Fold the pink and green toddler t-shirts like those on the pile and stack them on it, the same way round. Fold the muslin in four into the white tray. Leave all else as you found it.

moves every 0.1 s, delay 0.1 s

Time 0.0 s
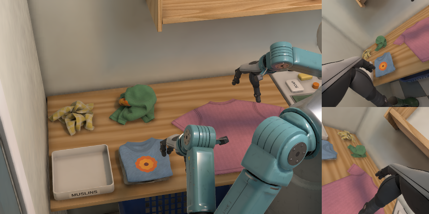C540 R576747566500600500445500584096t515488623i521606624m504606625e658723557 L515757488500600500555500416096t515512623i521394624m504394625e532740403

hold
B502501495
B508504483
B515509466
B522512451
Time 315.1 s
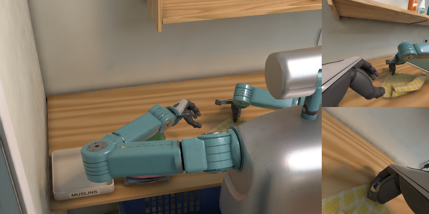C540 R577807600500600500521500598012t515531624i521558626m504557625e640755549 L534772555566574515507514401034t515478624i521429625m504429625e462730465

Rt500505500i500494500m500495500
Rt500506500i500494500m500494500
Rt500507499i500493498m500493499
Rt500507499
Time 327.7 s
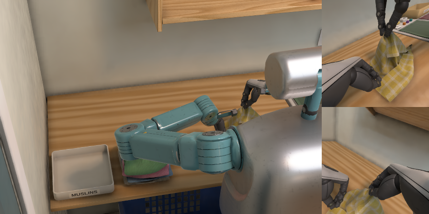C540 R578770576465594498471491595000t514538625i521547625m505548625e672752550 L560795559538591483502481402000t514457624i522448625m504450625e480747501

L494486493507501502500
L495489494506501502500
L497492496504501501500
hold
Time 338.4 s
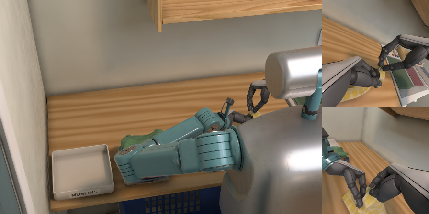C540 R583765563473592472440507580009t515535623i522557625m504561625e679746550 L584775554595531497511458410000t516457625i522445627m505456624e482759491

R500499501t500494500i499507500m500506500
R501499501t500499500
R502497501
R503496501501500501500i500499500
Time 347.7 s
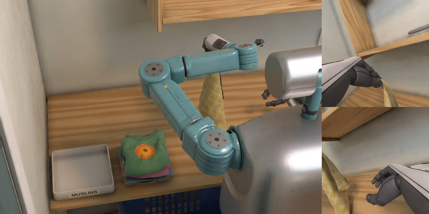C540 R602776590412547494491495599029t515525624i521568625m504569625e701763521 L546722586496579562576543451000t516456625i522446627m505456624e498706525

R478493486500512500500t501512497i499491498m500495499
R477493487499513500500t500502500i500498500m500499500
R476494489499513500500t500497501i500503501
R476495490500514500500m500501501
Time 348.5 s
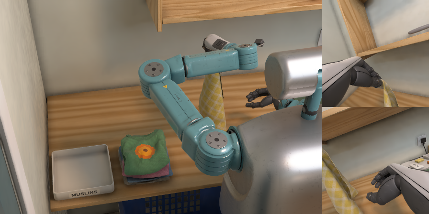C540 R583772581415547525527497596025t515527624i521567626m504567626e668787508 L546722586496579562576543451000t516456625i522446627m505456624e498706525

R478500498499513500500e467503501
R478500500499513500500e469500504
R478500502499513501500e469497507
R478499503499513501500e470495509
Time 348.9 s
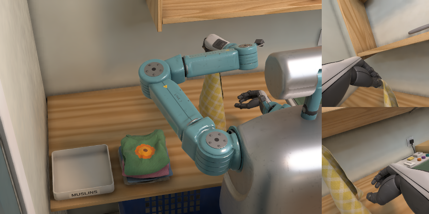C540 R573772581422547540545498589026t515527625i521567626m504567626e654789507 L546722586496579562576543451000t516456625i522446627m505456624e498706525

R479500504499512500500e472493512
R481500505500511500500e475492514
R487500504500509500500e482493512
R492500503500505500500e489494509
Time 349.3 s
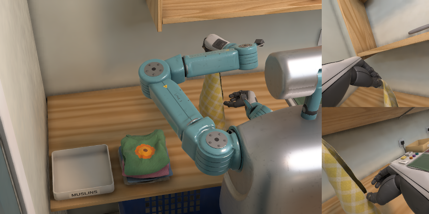C540 R565772583430547554560499580026t515527625i521567626m504567626e642786512 L546722586496579562576543451000t516456625i522446627m505456624e498706525

R496500501500502500500e495497505
R499500501
hold
hold
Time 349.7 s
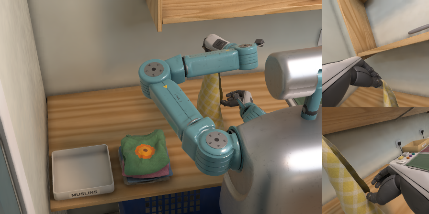C540 R563772584433547557564499576026t515527625i521567626m504567626e639785514 L546722586496579562576543451000t516456625i522446627m505456624e498706525

hold
hold
hold
hold
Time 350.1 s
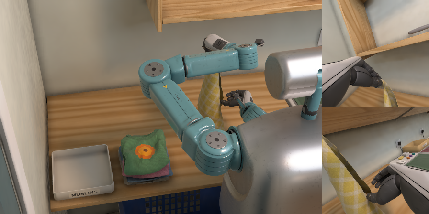C540 R563772584432547557564499577026t515527625i521567626m504567626e639785514 L546722586496579562576543451000t516456625i522446627m505456624e498706525

hold
R499501502e501498504
R499501505e502496509
R499501508e503495511
R498503509e502495511
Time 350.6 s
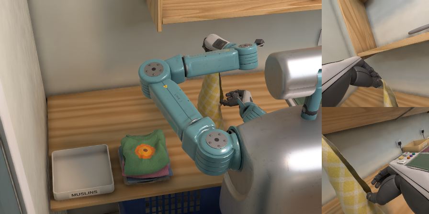C540 R562772585433547557564499577026t515527625i521567626m504567626e639784516 L546722586496579562576543451000t516456625i522446627m505456624e498706525

R498503509e501496508
R498504508e500498505
R498505508e499498503
R498506507e499499502
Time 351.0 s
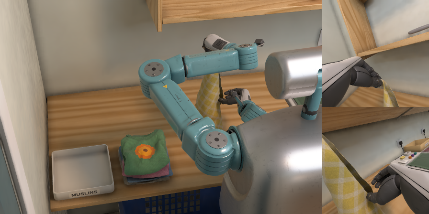C540 R562773589432547557564499577026t515527625i521567626m504567626e640782520 L546722586496579562576543451000t516456625i522446627m505456624e498706525

R498508506e499499501
R497509505e499500500
R497508504e499499500
R498505502
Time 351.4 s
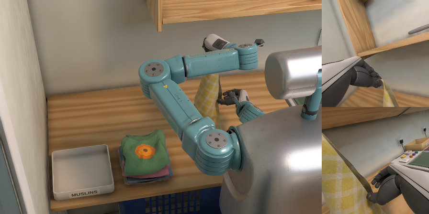C540 R561777592433547557564499577026t515527625i521567626m504567626e639782520 L546722586496579562576543451000t516456625i522446627m505456624e498706525

R499503501
hold
hold
hold
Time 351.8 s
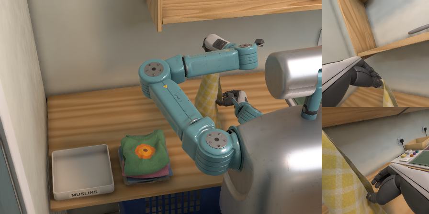C540 R560778592432547557564499577026t515527625i521567626m504567626e639782520 L546722586496579562576543451000t516456625i522446627m505456624e498706525

hold
hold
hold
hold
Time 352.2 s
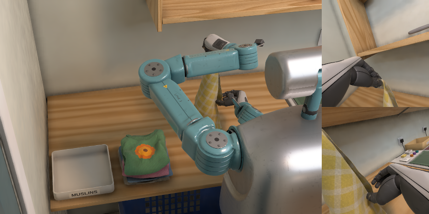C540 R560778592432547557564499577026t515527625i521567626m504567626e639782520 L546722586496579562576543451000t516456625i522446627m505456624e498706525

hold
R501500501
R501501503
R501501505
R501501505
hold
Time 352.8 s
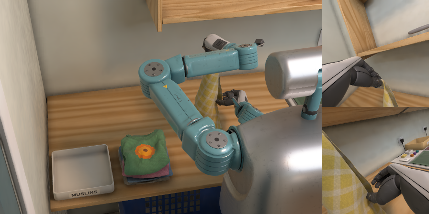C540 R560778593432547557564500577026t515527625i521567626m504567626e639782520 L546722586496579562576543451000t516456625i522446627m505456624e498706525

hold
hold
hold
Rt500506500i500494500m500494500
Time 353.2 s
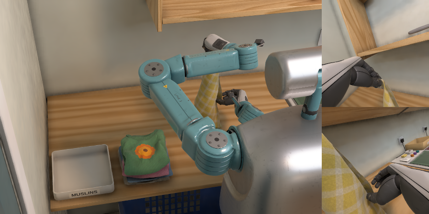C540 R560779594432547557564500577026t515527625i521567626m504567626e640781521 L546722586496579562576543451000t516456625i522446627m505456624e498706525

hold
R499500499t500505500i500494500m500494500
Rt500505500i500494500m500494500
Rt500505500i500494500m500494500
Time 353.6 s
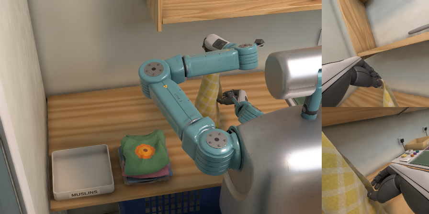C540 R560779594432547557564499577015t515532625i521562626m504561626e639781521 L546722586496579562576543451000t516456625i522446627m505456624e498706525

Rt500505500i500493500m500494500
Rt500505500i500493500m500494500
Rt500505499i500493499m500494499
Rt499505500i500492498m500494499
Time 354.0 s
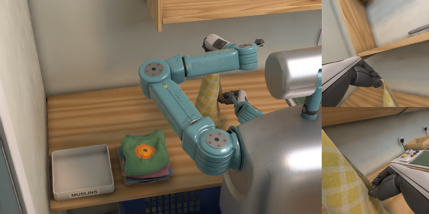C540 R560779594432547557564499577001t516538625i521554626m504554626e639781521 L546722586496579562576543451000t516456625i522446627m505456624e498706525

Rt499505500m500495500
Rt500506499
R500500499t501508498m500498499
R499500499t502520492i498487495m501493496
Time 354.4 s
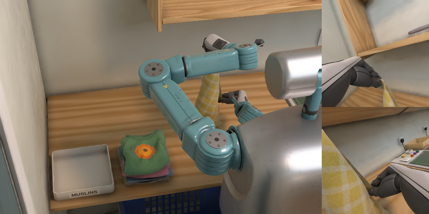C540 R560779594432547557564499577000t515539626i522550626m504549626e639781521 L546722586496579562576543451000t516456625i522446627m505456624e498706525

Rt504531485i497479490m501490493
Rt505536482i496476488m501488493
R499500499t505534482
hold
